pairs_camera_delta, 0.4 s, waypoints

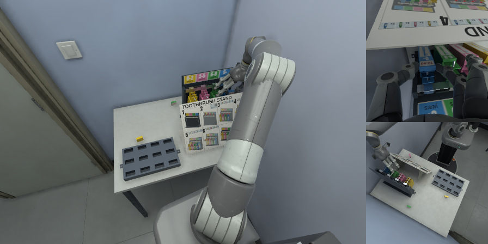R 294 -189 954, -15 56 81, -97 7 -22, 36, tips 0 -30 176, 30 100 174, 0 29 178, -30 94 176. Base. Head -23 49. Camera 819, 0 -66 -75

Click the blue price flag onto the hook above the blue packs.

position x=+1 y=+2 z=-1 rotation rx=-0.1 ry=+0.0 rz=+0.1 grip=+2 thumb thumb_x=+0 thumb_y=-2 thumb_z=+0 index index_x=+0 index_y=+0 index_z=+0 middle middle_x=+0 middle_y=+2 middle_z=+0 ring ring_x=+0 ring_y=+1 ring_z=+0 | base forward=+0 left=+0 turn_left=+0.0 | head pan=+0.1 tilt=+0.0
